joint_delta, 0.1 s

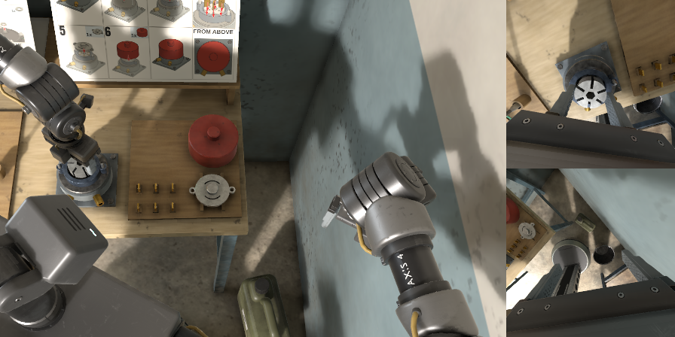R joints -16 140 35 117 -72 46 147, 402 -374 341, 0 0 -100, 0 -100 0, 110. L joints 118 31 -122 141 -62 3 8, 368 225 97, 0 0 -100, -10 -100 0, 55. Torso joints 651. Camera 18 -257 1210, 43 11 -90, 44 -89 10

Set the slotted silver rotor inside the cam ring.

R500500500501500500500500 L496501499501500494500490
